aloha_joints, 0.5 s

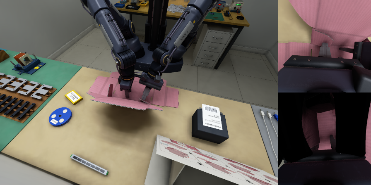R joints -1 42 19 99 -40 54 -42, 467 -106 15, 0 0 -100, 100 -7 0, 35. L joints -27 40 -2 106 -39 17 56, 505 -14 42, 40 -27 -87, -7 -96 27, 0. Torso joints 430. Base. Camera 906 7 554, -64 -8 -76, -14 99 2
[-0.463, 0.700, -0.041, 1.853, -0.687, 0.290, 0.986, 0.00, -0.024, 0.729, 0.329, 1.734, -0.703, 0.946, -0.726, 0.32, 0.430, 0.000, 0.000, 0.000]

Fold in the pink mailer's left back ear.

[-0.509, 0.479, 0.093, 1.937, -0.609, 0.579, 1.028, 0.20, -0.021, 0.755, 0.314, 1.741, -0.722, 0.912, -0.716, 0.32, 0.429, 0.000, 0.000, 0.000]
